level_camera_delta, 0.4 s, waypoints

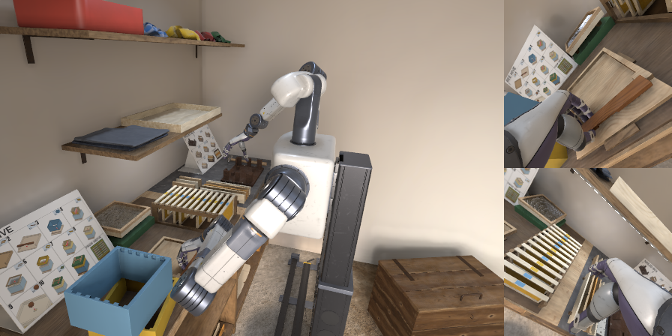R -55 517 1465, 0 100 0, -97 0 26, 96, tips 15 -12 123, 21 106 124, 4 106 125, -13 107 122, -28 104 102. L -202 793 978, -14 98 -15, 96 9 -28, 20, tips 11 -29 124, 21 -63 126, 4 -64 127, -13 -59 122, -28 -58 109. Base. Camera 835, 2 36 93, 100 -5 0

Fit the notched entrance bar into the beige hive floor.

R500500500 L499493499500500500485t501488497i500506498m500504499r500501500 B500500500
